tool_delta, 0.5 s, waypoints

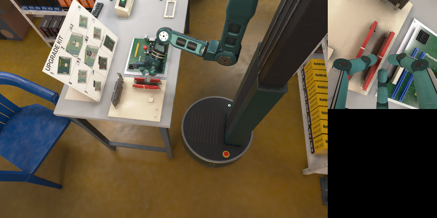R -161 916 601, -41 91 6, 15 0 99, 24, tips 0 -21 153, 18 10 153, -17 10 153. Base. Camera 968, -8 91 41, 100 9 0

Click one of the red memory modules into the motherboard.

R492500518500499500487t500507500i494496500m506496500 B500500500
